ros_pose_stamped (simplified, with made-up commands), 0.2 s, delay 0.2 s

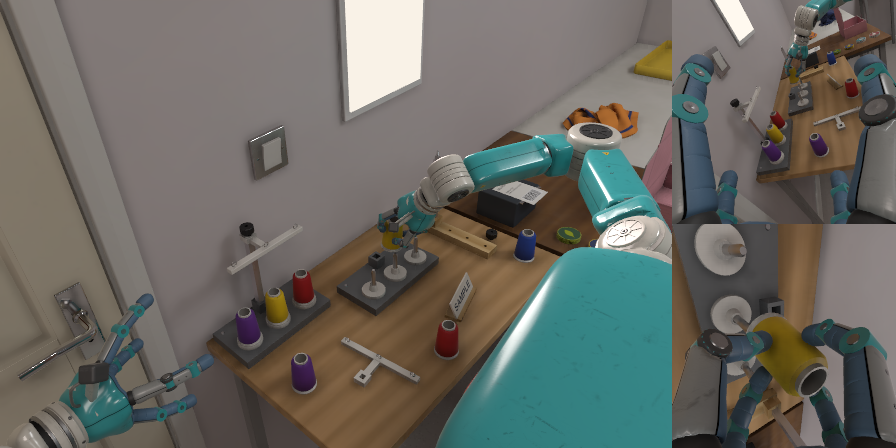R 499 -334 143, 57 -6 -82, 51 -75 41, 37, tips 0 -22 122, 28 0 123, 0 29 123, -23 0 122. L 462 245 325, 5 -99 -11, -94 -9 33, 126, tips 0 73 123, 73 0 123, 0 -73 123, -73 0 123. Base. Camera 5 450 821, 53 -62 -58, -79 -61 -5
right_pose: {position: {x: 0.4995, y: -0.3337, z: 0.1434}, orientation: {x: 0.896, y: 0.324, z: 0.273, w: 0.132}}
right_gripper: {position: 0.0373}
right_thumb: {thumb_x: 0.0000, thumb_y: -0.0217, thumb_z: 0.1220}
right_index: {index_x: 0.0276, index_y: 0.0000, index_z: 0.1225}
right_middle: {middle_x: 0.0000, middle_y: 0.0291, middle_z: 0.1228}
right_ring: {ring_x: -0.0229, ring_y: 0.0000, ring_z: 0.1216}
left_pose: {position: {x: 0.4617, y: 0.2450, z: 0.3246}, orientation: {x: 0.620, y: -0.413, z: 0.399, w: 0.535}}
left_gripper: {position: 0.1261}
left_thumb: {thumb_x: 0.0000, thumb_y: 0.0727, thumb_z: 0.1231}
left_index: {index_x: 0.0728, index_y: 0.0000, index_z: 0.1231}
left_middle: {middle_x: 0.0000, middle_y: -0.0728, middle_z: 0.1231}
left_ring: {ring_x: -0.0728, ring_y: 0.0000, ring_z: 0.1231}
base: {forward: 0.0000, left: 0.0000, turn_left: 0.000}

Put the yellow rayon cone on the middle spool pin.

right_pose: {position: {x: 0.4991, y: -0.3333, z: 0.1393}, orientation: {x: 0.895, y: 0.328, z: 0.273, w: 0.126}}
right_gripper: {position: 0.0228}
right_thumb: {thumb_x: 0.0000, thumb_y: -0.0179, thumb_z: 0.1207}
right_index: {index_x: 0.0156, index_y: 0.0030, index_z: 0.1185}
right_middle: {middle_x: 0.0040, middle_y: 0.0141, middle_z: 0.1178}
right_ring: {ring_x: -0.0219, ring_y: 0.0030, ring_z: 0.1213}
left_pose: {position: {x: 0.4617, y: 0.2449, z: 0.3247}, orientation: {x: 0.620, y: -0.413, z: 0.399, w: 0.535}}
